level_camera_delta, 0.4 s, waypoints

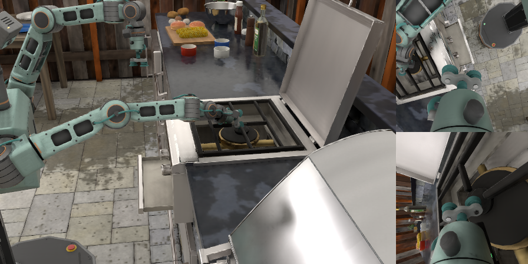R 166 737 1435, 72 45 52, 4 73 -69, 40. L -213 518 1437, 5 98 -20, -88 13 45, 40. Camera 1682, 0 48 88, 100 0 0

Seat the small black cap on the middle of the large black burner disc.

R500472498500500500500 L495534486492487498500
